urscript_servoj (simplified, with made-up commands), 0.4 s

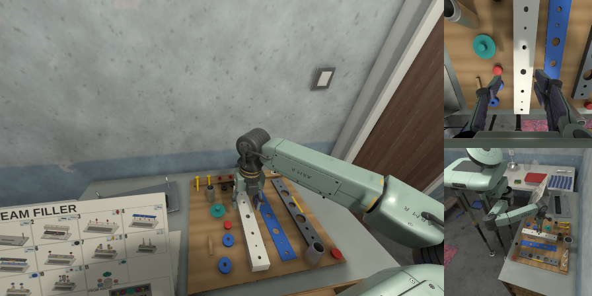R joints 89 105 -77 126 -71 91 40, 566 -145 903, 0 0 -100, -2 -100 0, 64. Torso joints 611. Base. Head -9 34. Camera 244 -13 1360, 82 -12 -55, -15 -99 0
servoj([1.5564, 1.8321, -1.3502, 2.2050, -1.2320, 1.5874, 0.6997])
rq_move(120)
set_torso([0.611])
set_base([0.000, 0.000, 0.0000])
set_head([-0.1501, 0.5879])

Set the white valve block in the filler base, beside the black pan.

servoj([1.5876, 1.7991, -1.4071, 2.2210, -1.2910, 1.5599, 0.6815])
